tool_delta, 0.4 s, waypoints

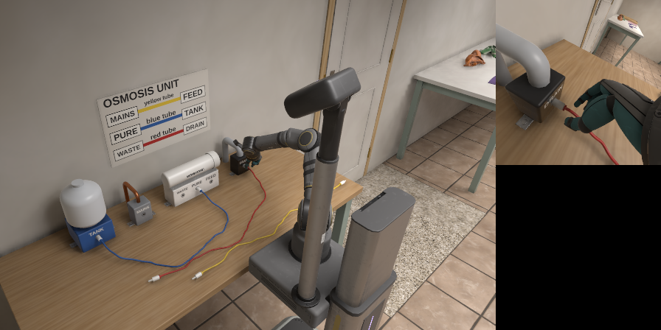R 25 1007 1470, -36 91 19, 73 15 66, 14, tips 13 20 104, 13 58 105, 5 36 62. Base. Camera 1074, 1 56 83, 100 -2 0

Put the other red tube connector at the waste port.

R443364465510497471501t500499500i500500500m500500500 B500500500
